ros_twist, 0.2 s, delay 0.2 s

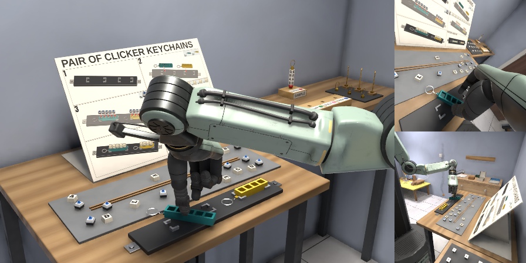R 475 291 55, 0 0 -100, 59 -80 0, 18, tips 19 30 149, 20 82 150, 8 53 89, -14 49 80. Base. Camera -148 647 486, 80 -47 -38, -51 -86 0

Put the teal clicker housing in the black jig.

twist: {linear: {x: 0.003, y: 0.005, z: -0.049}, angular: {x: 0.00, y: 0.00, z: 0.00}}
gripper: {position: 0.018}
thumb: {thumb_x: 0.000, thumb_y: 0.000, thumb_z: 0.000}
index: {index_x: 0.000, index_y: 0.000, index_z: 0.000}
middle: {middle_x: 0.000, middle_y: 0.000, middle_z: 0.000}
ring: {ring_x: 0.000, ring_y: 0.000, ring_z: 0.000}
cmd_vel: {linear: {x: 0.000, y: 0.000}, angular: {z: 0.00}}
